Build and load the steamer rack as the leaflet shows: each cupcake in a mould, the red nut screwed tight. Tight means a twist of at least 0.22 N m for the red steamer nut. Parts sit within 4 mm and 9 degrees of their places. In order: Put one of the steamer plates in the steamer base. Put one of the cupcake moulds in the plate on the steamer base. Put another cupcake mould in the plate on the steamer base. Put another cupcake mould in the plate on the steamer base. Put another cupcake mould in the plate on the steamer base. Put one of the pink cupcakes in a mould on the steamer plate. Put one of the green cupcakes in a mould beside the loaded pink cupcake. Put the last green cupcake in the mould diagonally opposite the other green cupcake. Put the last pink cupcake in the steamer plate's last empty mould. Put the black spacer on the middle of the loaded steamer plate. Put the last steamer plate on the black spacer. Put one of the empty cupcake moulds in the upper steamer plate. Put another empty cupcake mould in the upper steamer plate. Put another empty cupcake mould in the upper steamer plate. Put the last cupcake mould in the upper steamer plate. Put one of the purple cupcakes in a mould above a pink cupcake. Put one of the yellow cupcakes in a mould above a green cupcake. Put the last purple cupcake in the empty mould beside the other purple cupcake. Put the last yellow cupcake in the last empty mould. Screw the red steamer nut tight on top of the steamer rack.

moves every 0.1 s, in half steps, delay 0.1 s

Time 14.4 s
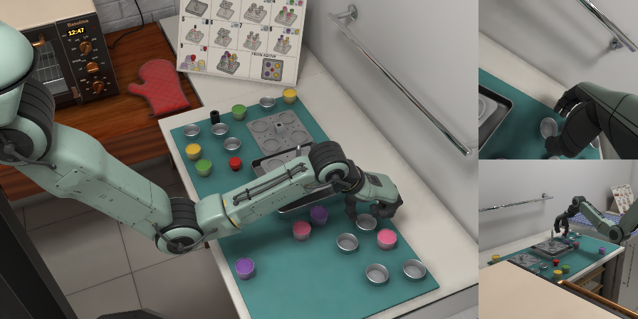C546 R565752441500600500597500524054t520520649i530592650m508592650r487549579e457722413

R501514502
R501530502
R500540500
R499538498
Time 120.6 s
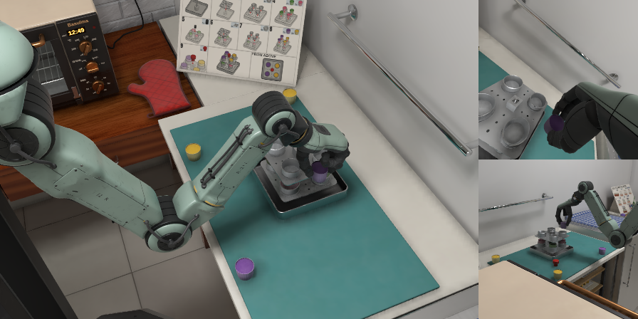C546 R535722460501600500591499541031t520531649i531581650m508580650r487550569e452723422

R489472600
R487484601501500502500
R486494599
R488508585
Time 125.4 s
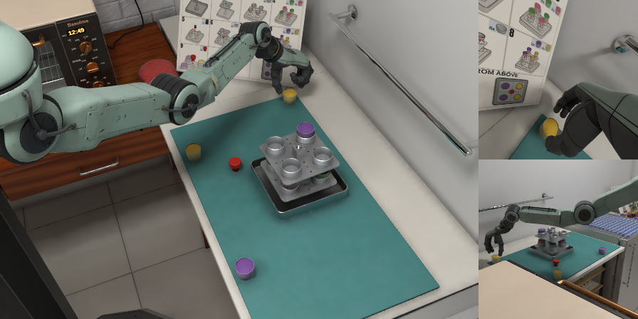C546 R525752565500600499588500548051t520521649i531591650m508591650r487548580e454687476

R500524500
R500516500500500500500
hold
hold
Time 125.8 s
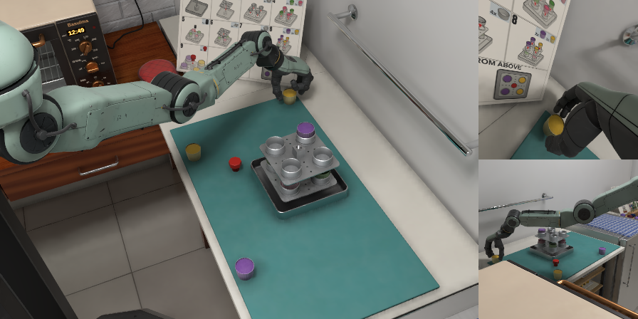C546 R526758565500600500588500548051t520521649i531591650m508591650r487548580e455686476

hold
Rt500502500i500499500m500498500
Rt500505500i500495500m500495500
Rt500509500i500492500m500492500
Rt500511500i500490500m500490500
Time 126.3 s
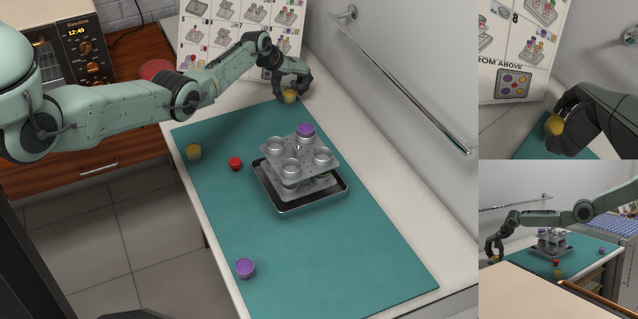C546 R526758565500600500588500548046t520524649i531588650m508588650r487548580e455685476

Rt500511500i500489500m500489500
Rt500499500i500501500m500499500
Rt500504499i499501500m500499499r500500499
Rt501509497i499500499m499499498r500500496
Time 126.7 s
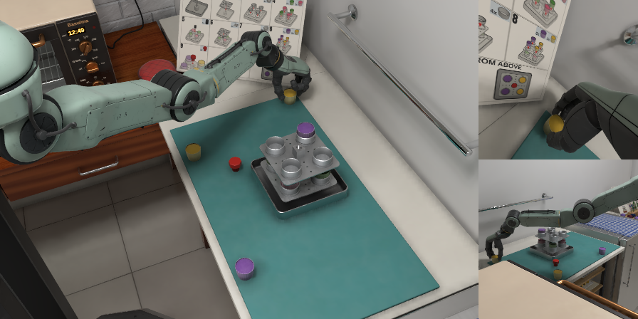C546 R526758565500600500588500548037t519527649i531583650m509583651r487548580e455685476

Ri499497499m499497498
R502488499t500509498i500494499m500494498r500500496
R502476496r500500497
R508468481r500500497
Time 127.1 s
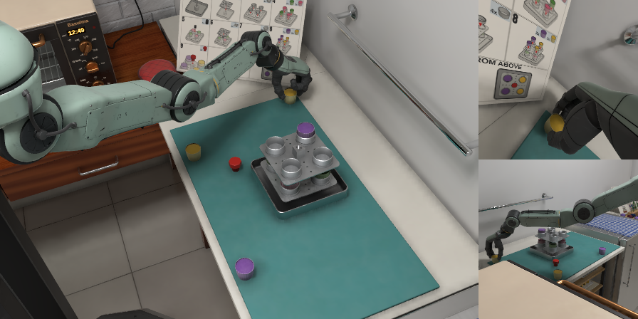C546 R526757565500600500588500548034t520530648i530583650m508583649r487548576e454686476

R516462462r500500497
R527460444i499497499r500501497
R533460429
R537462421r500501497
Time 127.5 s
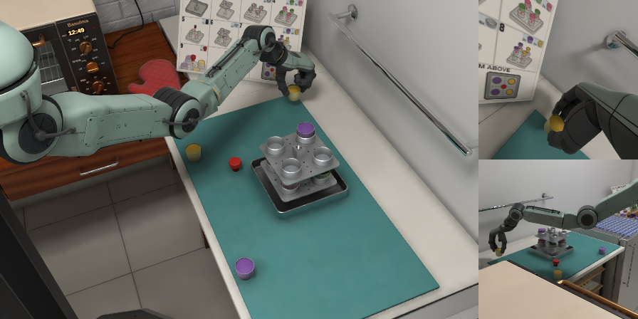C546 R530748556500600500588500548032t520531648i530581650m509581649r487549571e454697467

R539462417
R541460413
R543462411r500501498
R543462411498502501500
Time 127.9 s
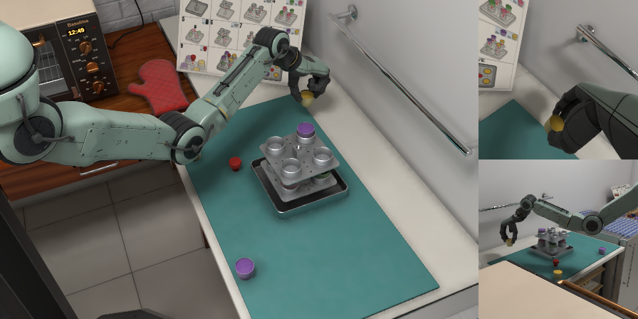C546 R537740540500600501588499548031t520531648i530581649m509581649r487549569e457703459

R541462413
R538462412r500502500
R534460410
R527460408
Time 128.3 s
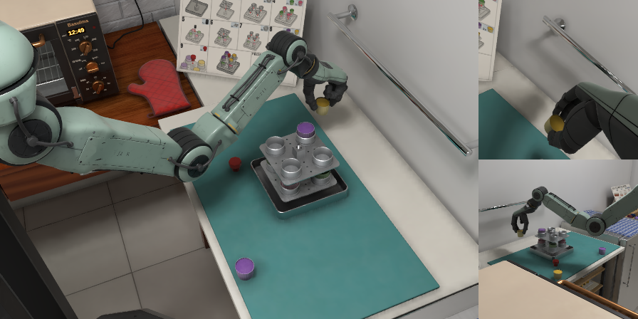C546 R546732520500600501588499548031t520531648i530581649m509581649r487551567e461707449

R518462405
R504460404
R489462405
R479466408
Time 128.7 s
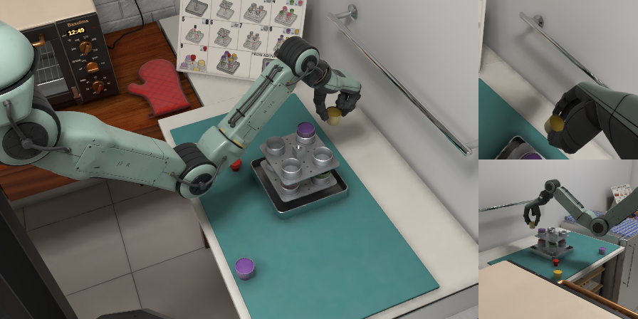C546 R549722497501600501588499548031t520531648i530581649m509581649r487552568e463712438

R472472408
R470490419
R475510436
R484522459
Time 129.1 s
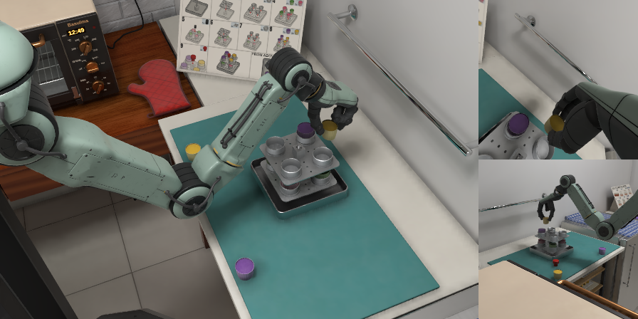C546 R542718478501600501588499548031t520531648i530581649m509581649r487552568e459718429

R494526482
R499518496
hold
hold
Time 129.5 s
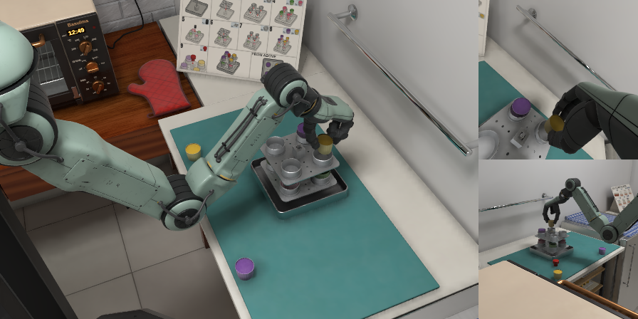C546 R541722474500600500588500548031t520531648i530581649m509581649r487552568e457720427

hold
R499512498
R497524500
R500528500
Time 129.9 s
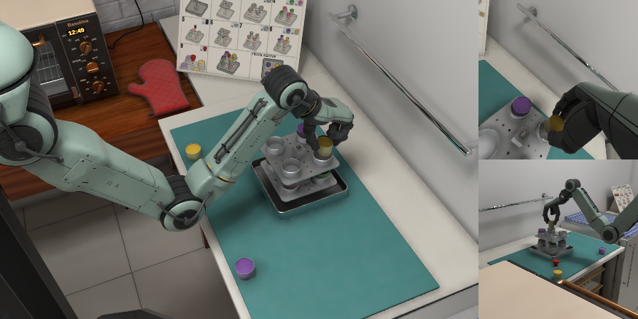C546 R541724474500600500588500548031t520532648i530581649m509581649r487552568e456720427

R500526500
R500522500
R500514500t500505500i500498500m499497500
R500506500t500502500i500499500m500499500
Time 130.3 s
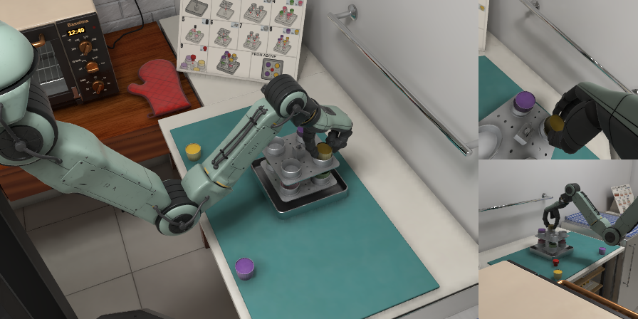C546 R541729474500600500588500548031t520531648i530581649m509581649r487552568e454722425

R500504500t500499500i500501500m500501500
hold
Rt500499500i500501500m500501500
R499498498i500501500m500501500
R499494498t500497500i500503500m500504500
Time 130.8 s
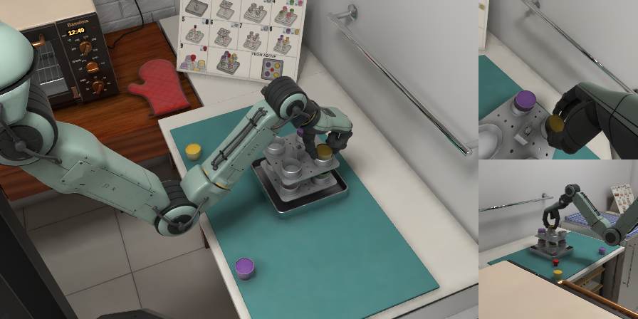C546 R541730474500600500588500548034t519530648i530582650m508582649r487552568e453722425

R500484500t500493500i500507500m500509500r500498503
R499472498t500490500i500509500m500510500r500497507
R491458489t500493500r500497508
R479452473t500499500i500501500m500499500r500498507
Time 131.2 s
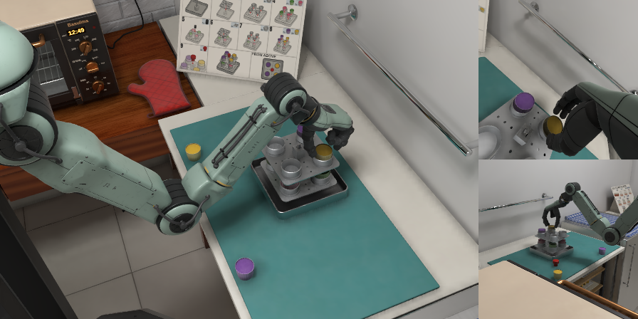C546 R540727474500600500588500548047t519523649i530589650m509590650r487550571e454721426

R460472448500496500500t500501500i501500500m500499500r500499505
R444500425500494500500t500501500i500499500
R438522417498494501500r500500502
R438534417500494503500
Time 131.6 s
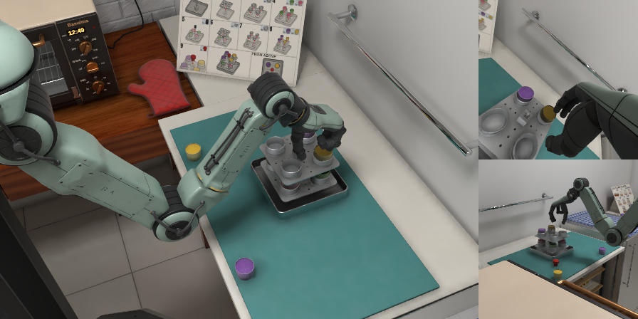C546 R532721463501600500587499550051t519521649i531591650m508591650r487548578e451724421

R437540419500494503500
R437540419498492501500
R437540419498492501500
R438542417500494503500
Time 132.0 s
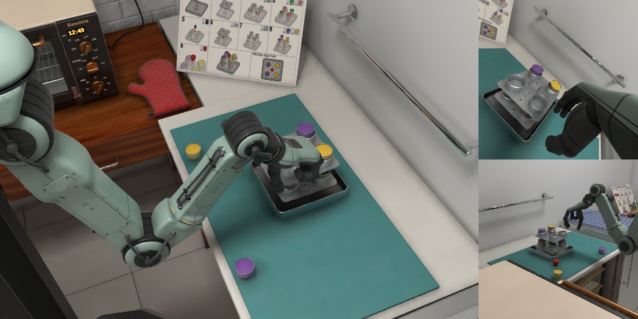C546 R518728446501600501584499554051t519521649i530591650m509592650r487548579e436732410

R438542417500494503500
R439542418497494502500
R439542421497494502500
R440542423498494501500
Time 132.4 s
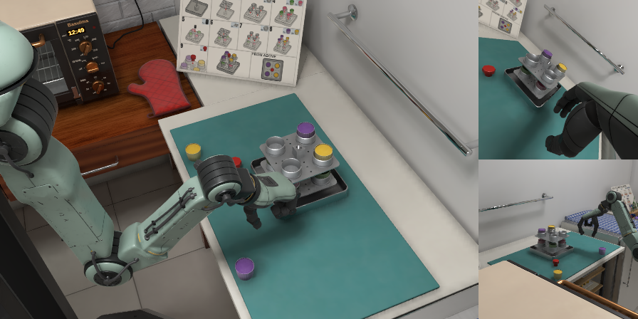C546 R504737427501600501581499558051t519521649i530591650m509592650r487548579e417736403

R448542434498496501500
R458540446498496501500
R473532465
R487526483
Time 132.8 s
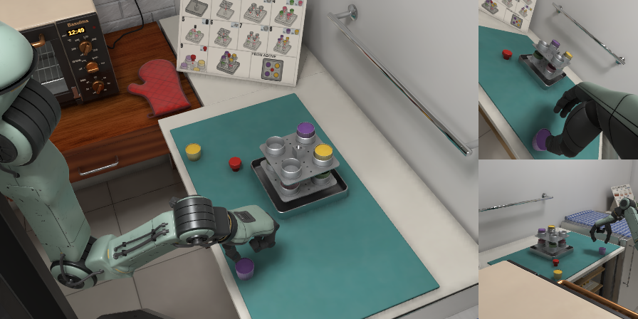C546 R493746413501600501579499561051t519521649i530591650m509592650r487548579e401737403

R494514492
R498504497
hold
hold
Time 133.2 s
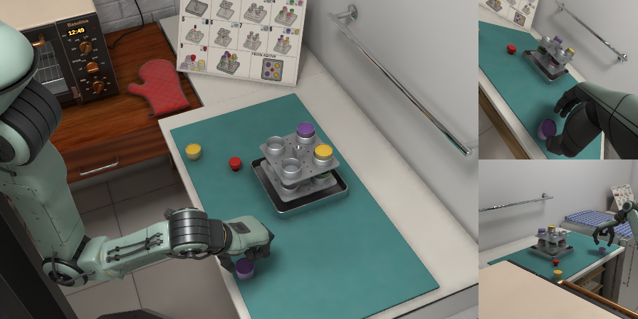C546 R491749410500600500579500562051t519521649i530591650m509592650r487548579e398737404

R500514500
R500528500
R500534500
R500534500498498501500
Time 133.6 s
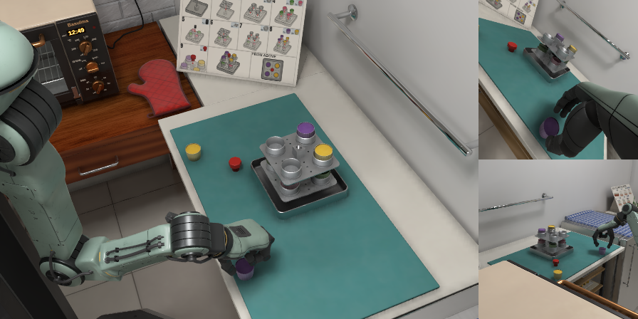C546 R491754410500600500579500562051t519521649i530591650m509592650r487548579e396737404

R500526500
R500516500500500500500
hold
hold
